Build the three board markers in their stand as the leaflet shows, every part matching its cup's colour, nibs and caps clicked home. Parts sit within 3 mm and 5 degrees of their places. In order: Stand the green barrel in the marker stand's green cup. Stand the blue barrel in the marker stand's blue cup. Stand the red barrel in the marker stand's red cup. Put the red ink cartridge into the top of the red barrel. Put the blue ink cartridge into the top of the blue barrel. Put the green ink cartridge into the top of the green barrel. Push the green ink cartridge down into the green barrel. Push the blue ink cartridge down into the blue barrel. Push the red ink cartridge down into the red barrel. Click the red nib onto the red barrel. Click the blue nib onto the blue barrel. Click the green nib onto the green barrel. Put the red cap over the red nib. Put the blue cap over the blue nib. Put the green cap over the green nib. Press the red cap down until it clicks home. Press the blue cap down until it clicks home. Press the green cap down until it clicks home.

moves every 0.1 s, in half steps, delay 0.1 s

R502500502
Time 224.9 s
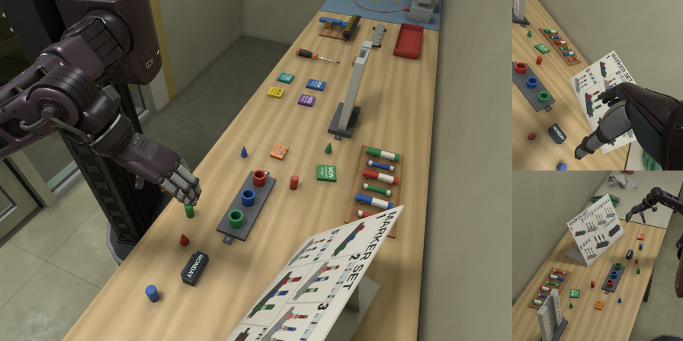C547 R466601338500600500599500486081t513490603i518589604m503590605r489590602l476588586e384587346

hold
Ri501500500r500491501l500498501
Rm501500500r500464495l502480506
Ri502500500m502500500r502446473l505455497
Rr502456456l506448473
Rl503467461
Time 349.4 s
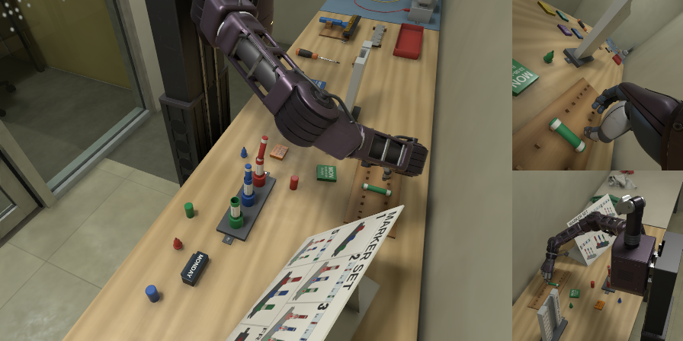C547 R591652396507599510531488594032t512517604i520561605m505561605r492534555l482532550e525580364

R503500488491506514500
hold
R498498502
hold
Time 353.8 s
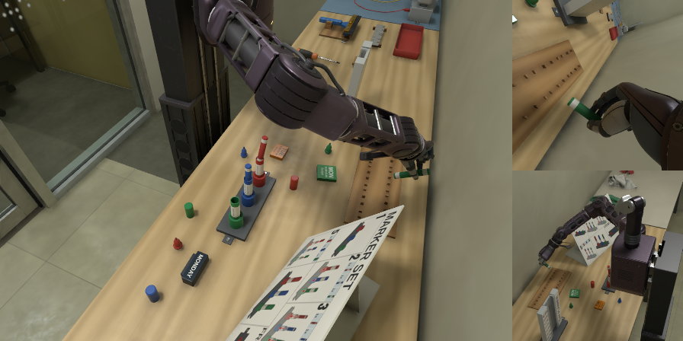C547 R599635381546586479542499591011t513528604i520552605m505552605r492535547l482535543e515563354

B489500485
B476501469
B464503453
B455504440
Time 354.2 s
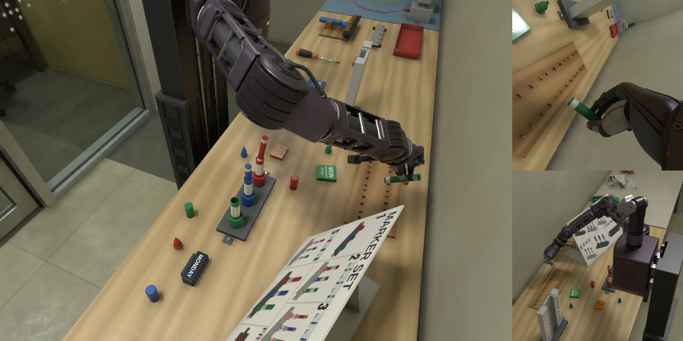C547 R589636376545586476548499588011t513528604i520552605m505552605r492535547l482535543e506563355

B449505432
B446506428
B446506428
B450505432
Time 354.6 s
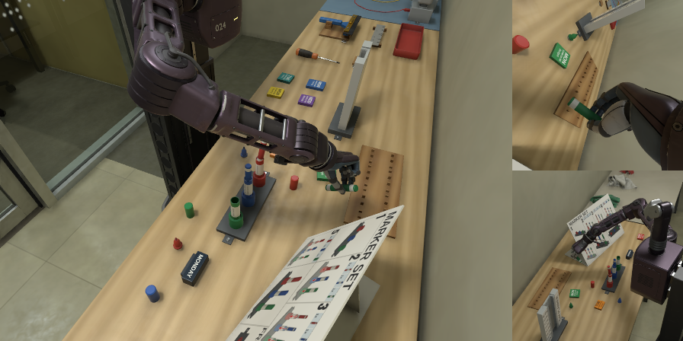C547 R548635368540586468564499577011t513528604i520552605m505552605r492535547l482535543e466563362

B456504441
B464503453
B476502468
B489501484
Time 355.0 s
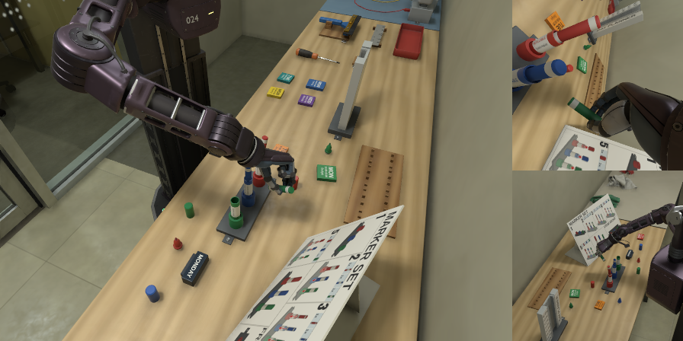C547 R516635367534586462576499565011t513528604i520552605m505552605r492535547l482535543e432563375

hold
hold
hold
hold
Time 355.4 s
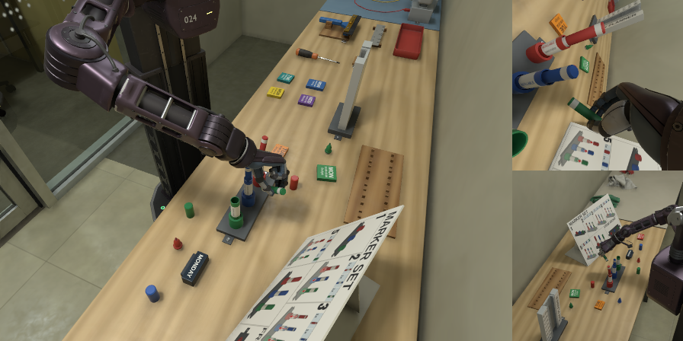C547 R514635366533586462577499564011t513528604i520552605m505552605r492535547l482535543e426564378

hold
hold
hold
R496494500494498494500
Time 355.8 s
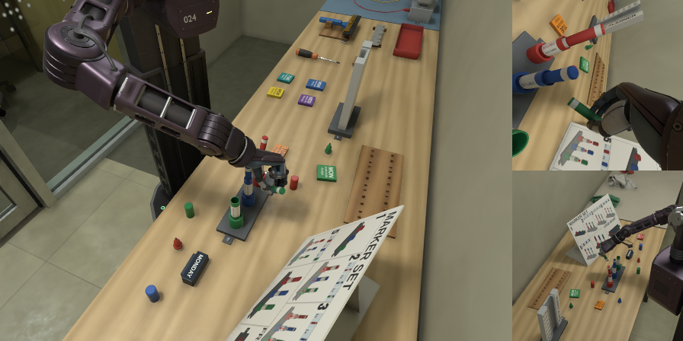C547 R514635367533586461577499564011t513528604i520552605m505552605r492535547l482535543e426563378

R490486498483498487500
R480474493471496475500
R472464491460494466500
R466462490454490458500e436494507
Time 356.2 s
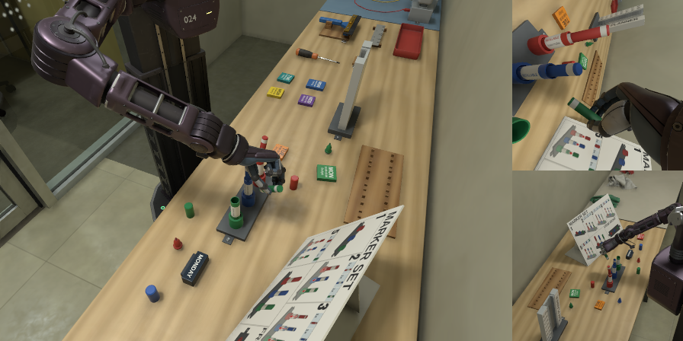C547 R511632365543576452575499566011t513528604i520552605m505552605r492535547l482535543e423561378

R462466492454490456500
R454480496458488458500
R450490502462486460500
R448502510466482463500
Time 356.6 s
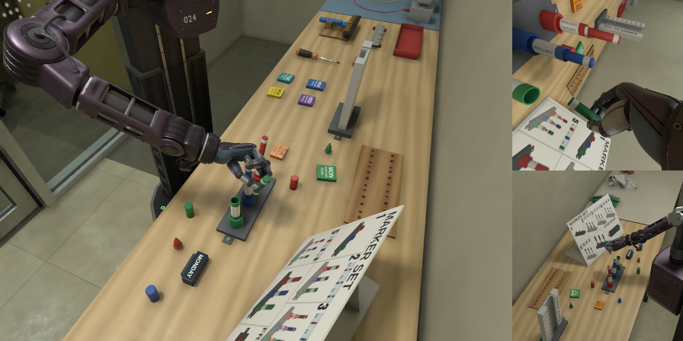C547 R504625362564545438570499571011t513528604i520552605m505552605r492535547l482535543e410563380

R449510514468482465500
R451516514473482467500e473530513
R454518512475484471500
R468518507481488479500
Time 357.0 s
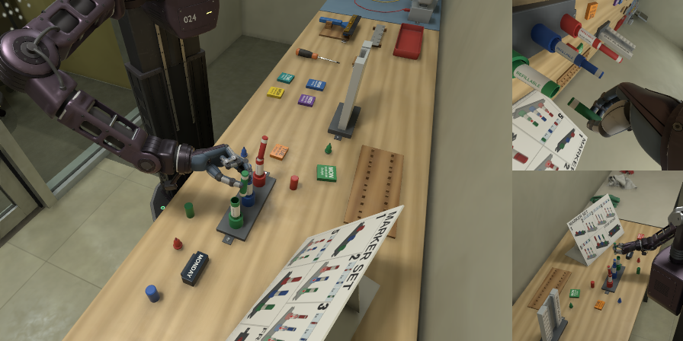C547 R495626365578516440561499579011t513528604i520552605m505552605r492535547l482535543e402569382

R480518505487494487500
R492512504
hold
hold
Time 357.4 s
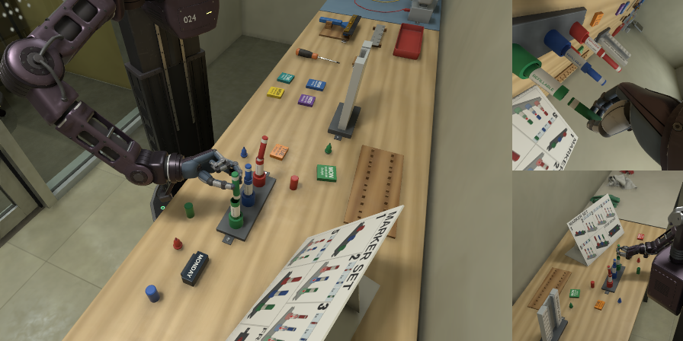C547 R491629365582505442558500582011t513528604i520552605m505552605r492535547l482535543e401573383

hold
hold
R502500500
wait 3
R500502502502500502500
R498506504502500504500
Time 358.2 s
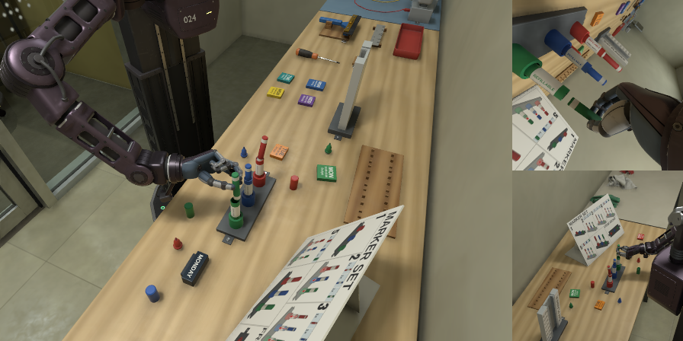C547 R491629365581505442558500582011t513528604i520552605m505552605r492535547l482535543e402573383

R496510504502500504500
R496514504
R498516502502500502500t500511497i499494498r499501500e502512502
R500516502e500516504
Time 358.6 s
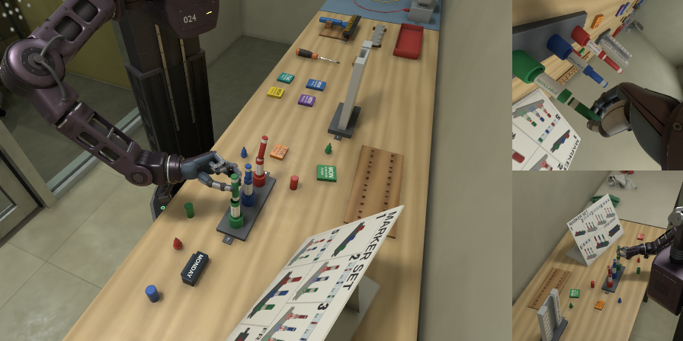C547 R490631365581508442558500582011t513528604i520552605m505552605r492535547l482535543e402573383

R502516502
R500514502
R500514502t503511496
R500514500
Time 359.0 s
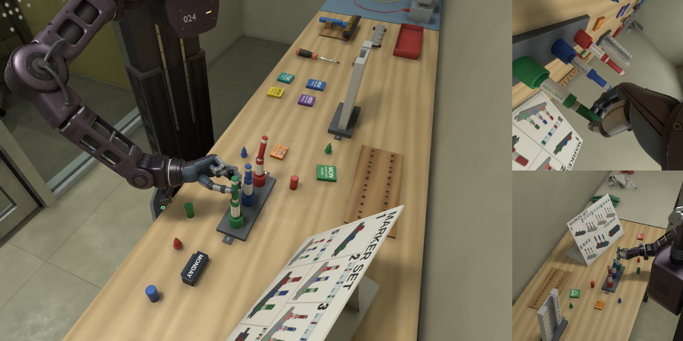C547 R490633366581508442558499582011t509528604i519551605m505552605r491536547l482535543e402576384

Rt507511497
hold
hold
Rt507525489i498488495m499489495r500500501l500500501
Rt509540474i497479489m499480489
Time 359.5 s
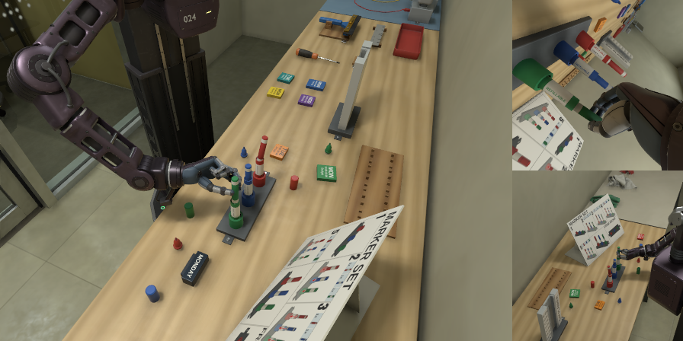C547 R490635366581508442558499582010t511528604i519551605m505552605r491536547l482535543e403576384

R500506502t512548460i496472483m499474483
R500508502r500500499
R502510502m499473483l501500499
R502512502
R500514500500500502500l500500499
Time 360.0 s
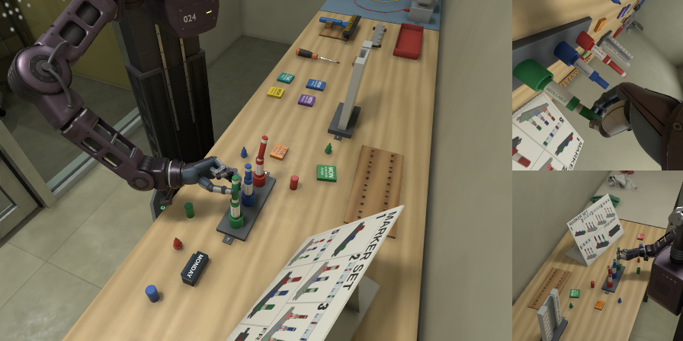C547 R490635366581508443558499582008t510531603i519550605m505552605r491536548l482535543e403577384

R498516498
R498516498
R498516498
Rt515545461m499472481
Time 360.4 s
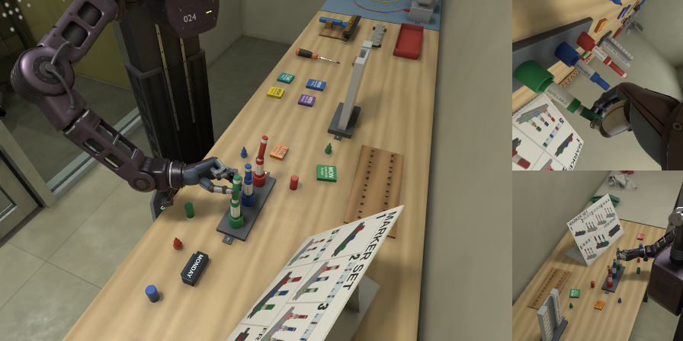C547 R491636366582507443557499582008t508531603i519550605m505552605r491536547l481535543e404577384

R498514498
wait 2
R498512498
R498508498t514539474i497478489m499477487
R498504498t505515495i499492498m500491497
R498502498t500499500i500501500m500501500
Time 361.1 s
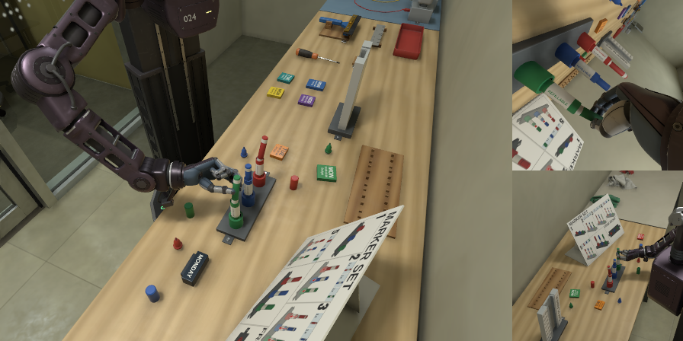C547 R491636366582507443558499582008t508531603i519550605m505552605r491536547l481535543e404578384

R500500498t499497500i500503500m499503500
Rt500496499i500505499m499505499
Rt503486500i500513500m500512499r500500503l501499503
R498496504t504490501i500509501m501507500r500499503
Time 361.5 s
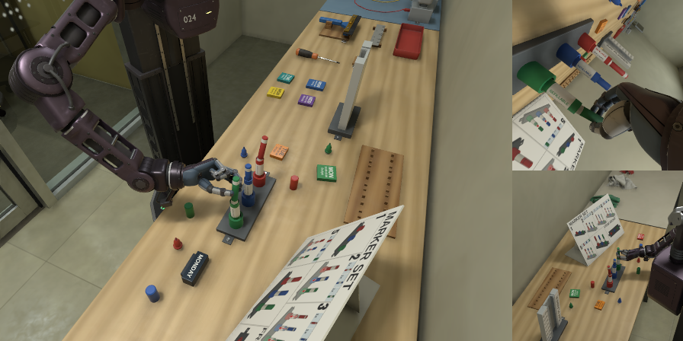C547 R490636365581509443558500582015t508527603i519554605m504556605r491536547l481535543e403577384

R490492510t503489501i500508500m501506500r500498506l501498505
R481486517t502495501i501502500l500499503
R471480525502502500500m500501500r500500503l500500503
R465474532508504500500t501508500i500495500m500494500r500500503l500500503
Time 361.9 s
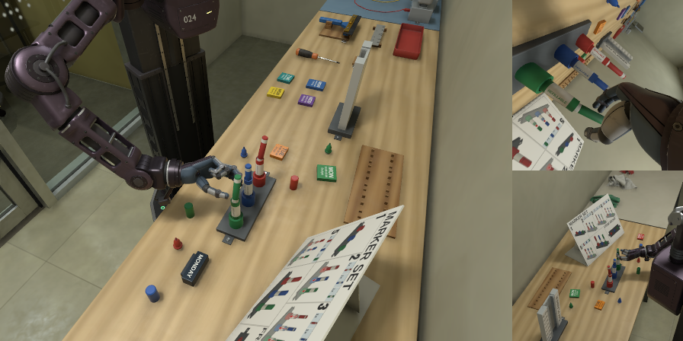C547 R489635367581509442558500582036t511515604i519564605m505564605r491534553l482533547e401576384

R471472531522512499500t501513500i500489500m500488500
R483472527534520499500t501513500i500488500m500488500
R497476522546526500500t500507500
R505476518552530500500t501514495i499494498m500493497r500500499l501500499
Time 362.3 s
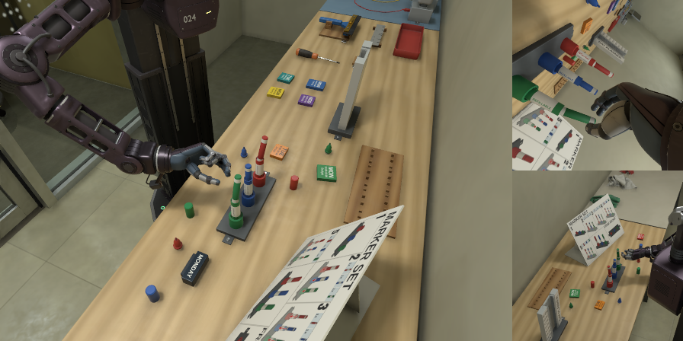C547 R483630372577516438564490576017t513525605i520555605m505554605r491534555l482533550e392572387

R509478516556532500500t500503500i500496500m500497500r501500500l501500500
R511478514556534500500t502517493i499491497m499492496r500500499l500500499
R511478514554534500500t505531481i497483492m499484491r500500498l500500498
R510480510552532500500t500504498i499498499m500497499r499500500l500500499
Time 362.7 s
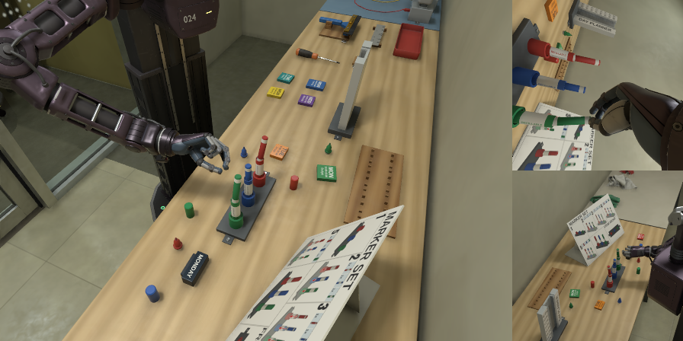C547 R483627374563539433577466553001t513535603i520548604m505548604r492534555l482533550e389571389

R510482506546528502500t501505498i500495499m500498500r500500498l500500498
R512484501542526504500t499488505i504505502m501507504r500500502l500500502
R512486499538526506500t499493503i502503501m501504502r500500499l501500500
R512486499536524506500t499489504i501502501m501505503r500500502l500500501e512482489
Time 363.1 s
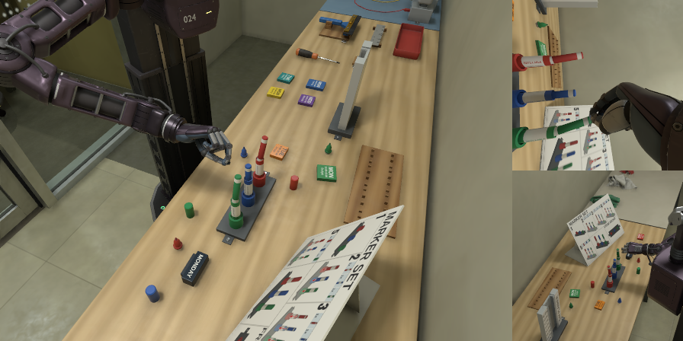C547 R485624376549561438586454524000t514540601i519547604m504544603r492534554l482533548e388569388

R512486497536524506500l500500501
R512486497536524506500t500497501
R512486495536526506500i500499500
R512486495536526506500
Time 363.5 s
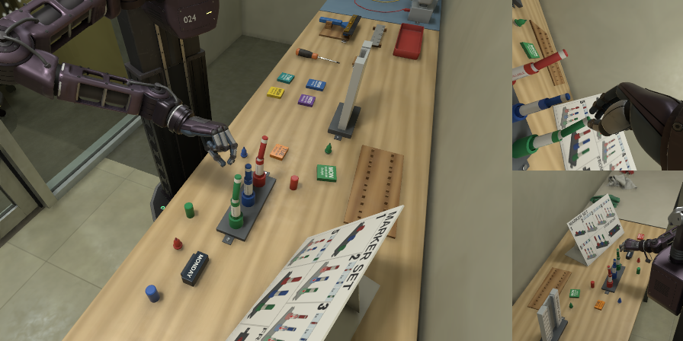C547 R486622375537577448589455498007t512530604i520550605m505549605r492534555l482533550e391566386

R514486493536528506500
R514488489536530508500
R515490483536532510500
R515492479539536514500
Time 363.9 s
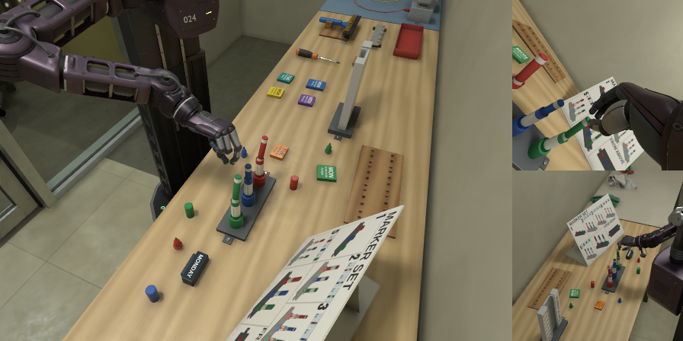C547 R488620374525589462588463472006t512530604i520549605m505549605r492534556l482533550e396563384

R517492475539540514500
R517494475537540514500e551470482
R515494475535540514500
R513494479533536515500
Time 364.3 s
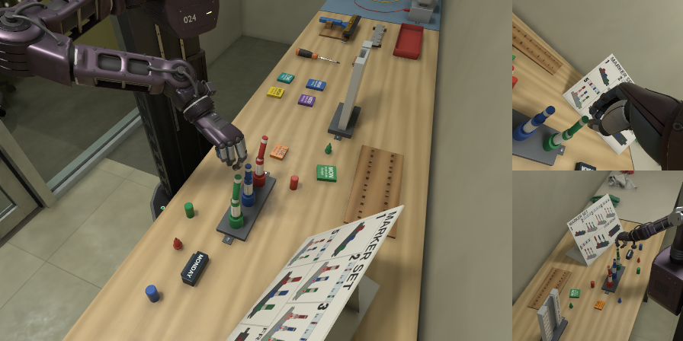C547 R491619370510598482580481443006t512530604i520549605m505549605r492534556l482533550e404559381

R509494484527528511500
R508496490518520507500
R504498496
R502498500
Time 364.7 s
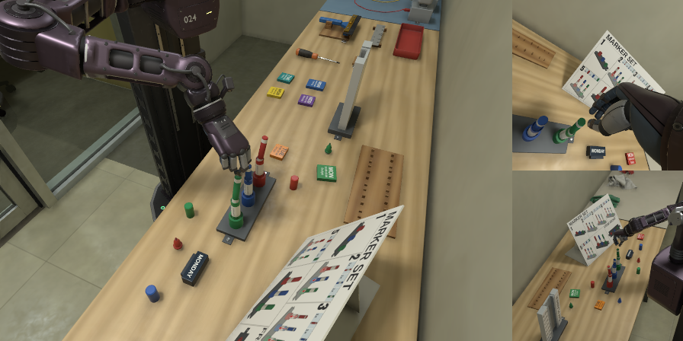C547 R492618367501600499568499426006t512530604i520549605m505549605r492534556l482533550e411555379

R500498502500500500500
hold
hold
R502506504
R502512508
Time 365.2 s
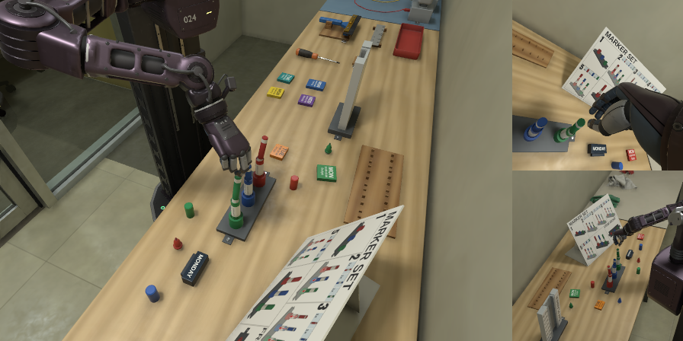C547 R493618366500600500567500425006t512530604i520549605m505549605r492534556l482533550e412555379

R502520510
R503524512
R502524508
R500520504
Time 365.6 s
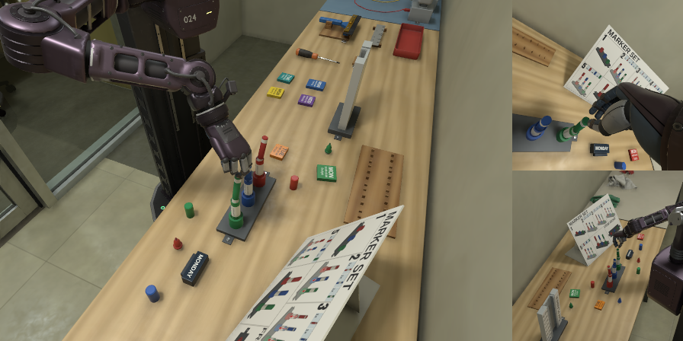C547 R493621368500600500567500425006t512530604i520549605m505549605r492534556l482533550e413556379

R498514500
R496508496
R494506494
R494504492
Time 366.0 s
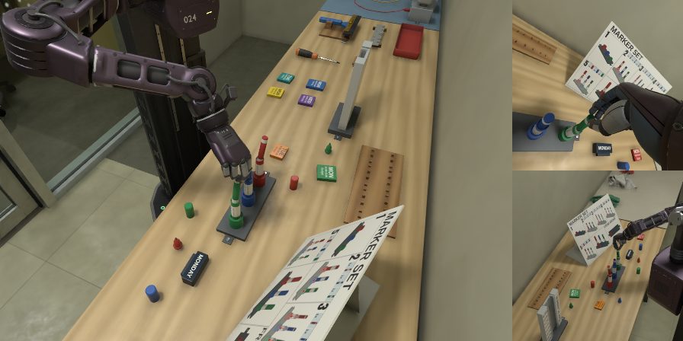C547 R493624367500600500567500426006t512530604i520549605m505549605r492534556l482533550e413558379

R494504492
R494508492
R496512494
R498516498
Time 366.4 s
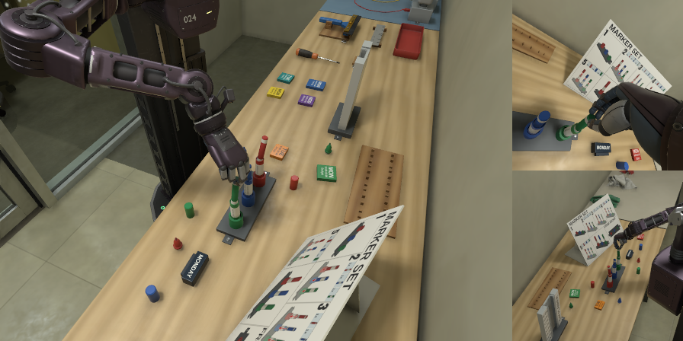C547 R492625366500600500567500426007t513529604i520549606m505549605r492534556l482533550e412558379

R498520500t500501500
R500520500
R500514502i499497499m500500499
R500510502t501503500
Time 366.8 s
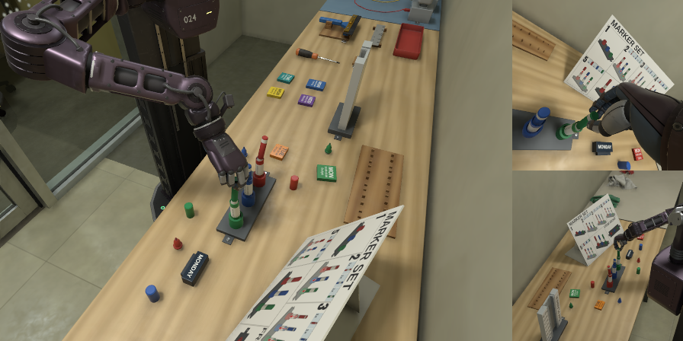C547 R491628365500600500567500425010t512527605i521551606m505549606r492534556l482533550e412560379

Ri499496499
Rt501504499
Rt501505499
Ri499496499m499499501
Rt501506499
Rt503525490i498487495m499491496r500500499l501500499
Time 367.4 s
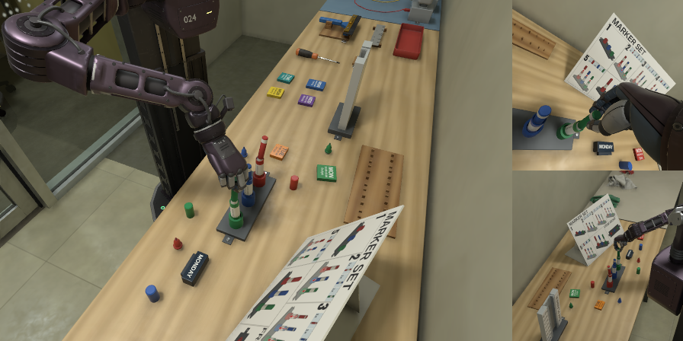C547 R491629365500600500567500426010t512528605i520550606m505549605r492534556l482533550e412560379

Rt507542473i496478489m499482488r500500497l501500498
R498500500t511550455i494469481m499476481
Rt510547461i493470483m499477484l501500498
R498498500t507541470i494473485m499480486r500500498l501500498
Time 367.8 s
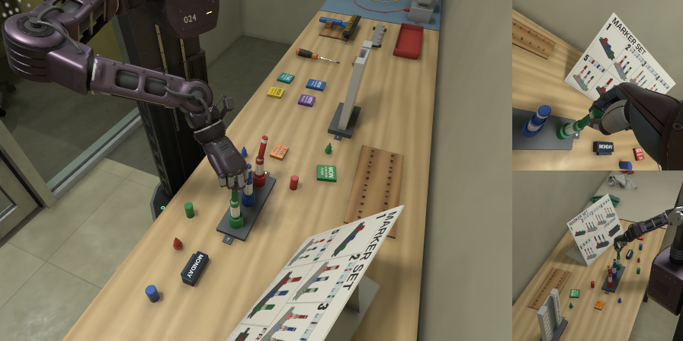C547 R491629365500600500567500425005t513532604i521551606m505548605r492534553l482533548e412560379

R498498500t505529480i492467482m500499500r500500498
R498500500t505529480i491466481m500502502r500500498l500500498
R500504504t505531479i491465481r500500498l500500498
R502508504t506532478m500500501r500500498
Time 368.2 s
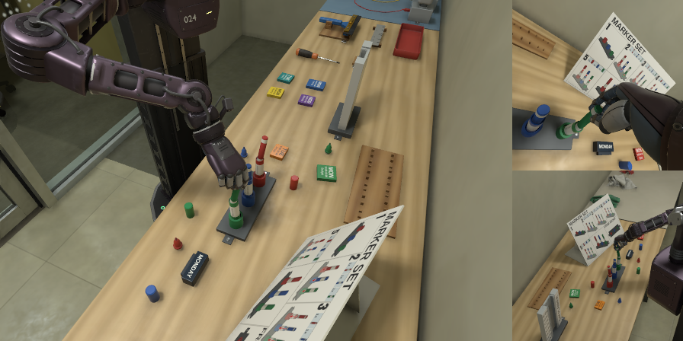C547 R491629365500600500567500425000t513538602i523554607m504537599r492534551l483533546e412560379

R502512504t507535473i490463478m500497499r500500498l500500498
R502516504t508537470i490462476m500495498r500501498
R500520504t509539465i489460473m500493496l500501499e508504500
R498522502m500494497e508504500
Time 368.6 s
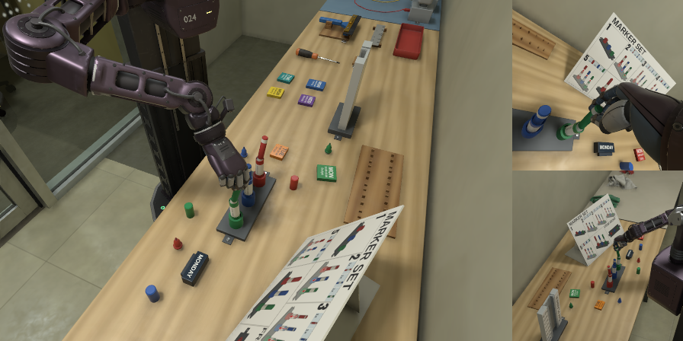C547 R491630365501600500567499425000t512538602i523554606m504537599r492534549l482533544e412561379

R498524502t510541464i489458472m500492496r500501499
R498524502
Rt510541462i490464482m499486491l500501499
hold
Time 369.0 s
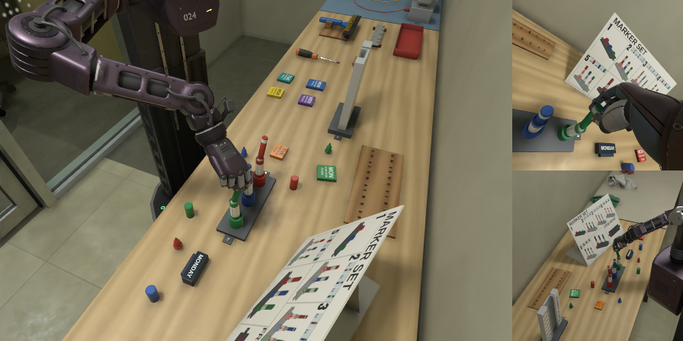C547 R492631366501600499567499426000t513541601i524556606m504538599r492535548l482534544e413561379

Rt509537464i489461480m499489492r499501499
Rt510534467i488460479m499493494
hold
R498514500500500498500
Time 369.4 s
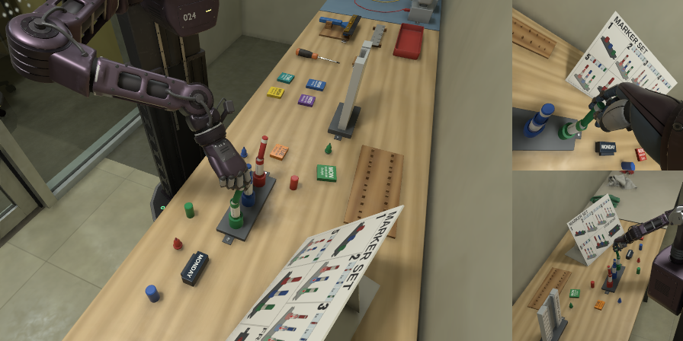C547 R491632366501600500567499425000t512545599i525556606m504532596r491536547l482535543e413561379

R494514500498500494500
R490514502495500488500
R488514503495500484500
R486514503495500482500
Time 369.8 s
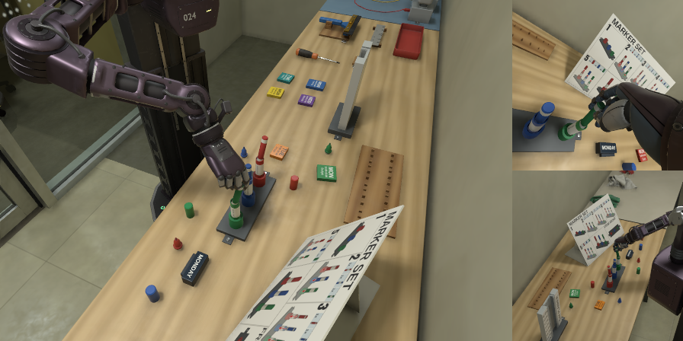C547 R490632366505600498566495425000t512545599i525556606m504533596r491536547l482535543e411562379

R486514505493498480500
R488514505493498482500
R492514504495498486500
R496516502498500492500
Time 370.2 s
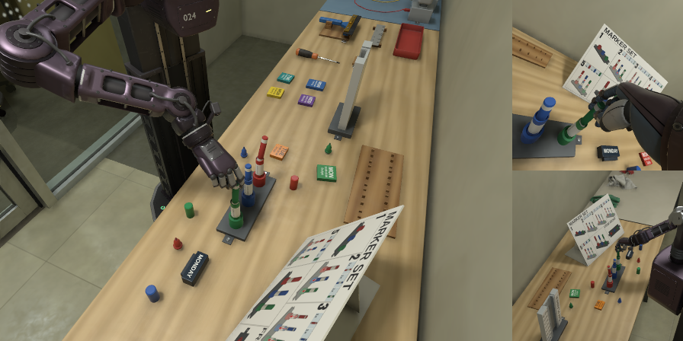C547 R488632367518598494566484426000t512545599i525556606m504533596r491536547l482535543e404565381

R500518500
R502518500
R502520498t511533468m499492495
hold
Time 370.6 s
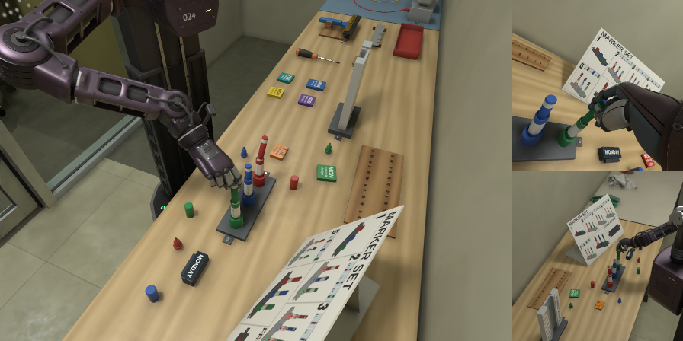C547 R488633367522597492565480427000t512546598i525555606m504533596r491536547l482535543e402567382

Rt510533467i488464482
hold
hold
R502520498
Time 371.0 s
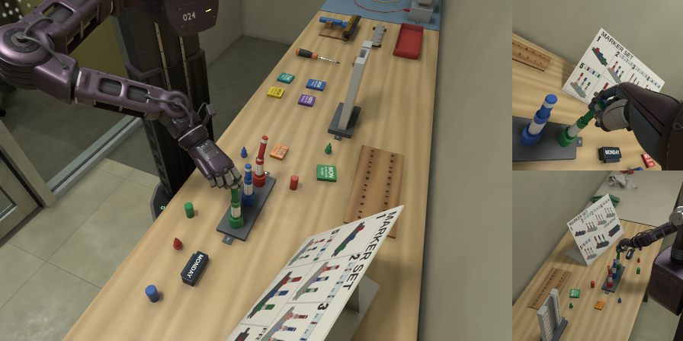C547 R488633367522597492565480427000t512546598i525555606m504533596r491536547l482535543e402567382

R502524498
R502530498
R502534498
R502532498
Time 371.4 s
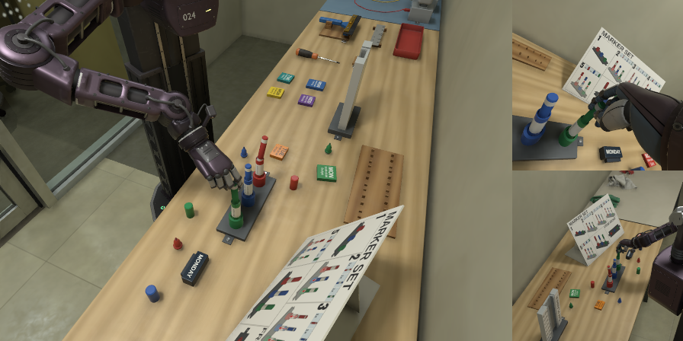C547 R488634367522597492565479427000t512546598i525555606m504533596r491536547l482535543e402567382

R502530498
hold
hold
hold
